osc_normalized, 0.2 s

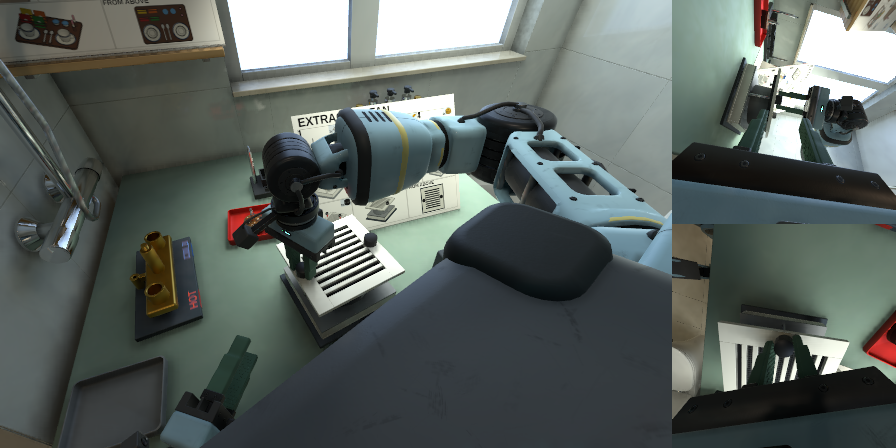R 396 -221 127, 0 0 -100, 97 25 0, 26. L 319 -69 126, 58 -81 1, -1 1 100, 45. Base. Head -39 43. Camera 91 -52 557, 57 -46 -69, -63 -78 0

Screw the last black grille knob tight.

[0.000, 0.000, 0.000, 0.000, 0.001, -0.005, 0.32, 0.000, 0.000, 0.000, 0.000, 0.000, 0.000, 0.19, 0.000, 0.000, 0.000, 0.000, 0.000]
